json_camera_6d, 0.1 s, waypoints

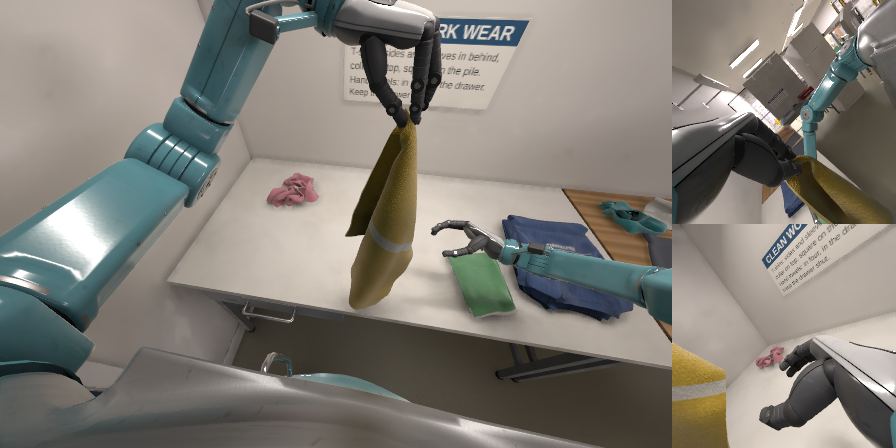R 285 46 604, -96 23 15, -9 -76 64, 60, tips 15 9 124, 21 84 125, 4 84 126. L 99 -146 293, 40 69 60, -85 3 52, 0, tips 20 -35 125, 22 -50 126, 5 -46 125. Base. Head 10 50. Camera 1533, 0 -64 -77
{"right": {"position": [0.285, 0.046, 0.604], "rotation": [-0.263, -0.606, -0.750, -0.086, -0.760, 0.644], "gripper": 0.060, "thumb": [0.015, 0.009, 0.124], "index": [0.021, 0.084, 0.125], "middle": [0.004, 0.084, 0.126]}, "left": {"position": [0.099, -0.146, 0.293], "rotation": [-0.344, 0.719, -0.604, -0.851, 0.034, 0.524], "gripper": 0.000, "thumb": [0.020, -0.035, 0.125], "index": [0.022, -0.050, 0.126], "middle": [0.005, -0.046, 0.125]}, "base": [0.000, 0.000, 0.000], "head": [0.176, 0.873]}

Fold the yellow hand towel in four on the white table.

{"right": {"position": [0.284, 0.047, 0.604], "rotation": [-0.267, -0.602, -0.753, -0.079, -0.765, 0.639], "gripper": 0.060, "thumb": [0.015, 0.010, 0.124], "index": [0.021, 0.083, 0.125], "middle": [0.004, 0.084, 0.126]}, "left": {"position": [0.099, -0.145, 0.293], "rotation": [-0.342, 0.719, -0.605, -0.852, 0.035, 0.523], "gripper": 0.000, "thumb": [0.020, -0.073, 0.106], "index": [0.018, -0.023, 0.111], "middle": [0.005, -0.034, 0.118]}, "base": [0.000, -0.001, 0.000], "head": [0.175, 0.873]}
